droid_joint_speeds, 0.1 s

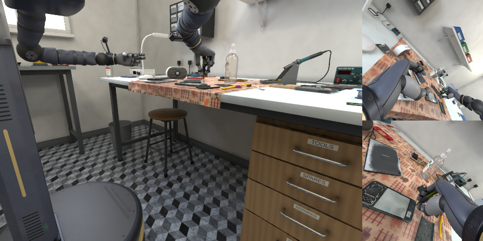R joints 46 36 -69 99 12 -63 67, 595 -132 822, 19 2 -98, 98 3 19, 5, tips 15 35 124, 24 55 126, 6 55 126, -10 41 60, -21 40 54. L joints -17 27 7 103 121 -36 -4, 471 230 904, 29 -96 0, -96 -29 0, 35, tips 15 -22 124, 24 -72 125, 6 -72 125, -10 -40 66, -22 -39 59. Torso joints 703. Base. Camera -69 -724 856, 63 72 -29, 75 -66 0

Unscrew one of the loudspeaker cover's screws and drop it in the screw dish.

[-0.01, 0.05, 0.04, 0.01, 0.14, 0.07, -0.02, 1.00, 0.000, 0.000, 0.000, 0.000, 0.000, 0.000, 0.000, 0.000, 0.000, 0.000, 0.000, 0.000, 0.000, 0.000, 0.000, 0.00, 0.00, 0.00, 0.00, 0.00, 0.00, 0.00, 0.64, 0.000, 0.000, 0.000, 0.000, 0.000, 0.000, 0.000, 0.000, 0.000, 0.000, 0.000, 0.000, 0.000, 0.000, 0.000, 0.000, 0.000, 0.000, 0.00]
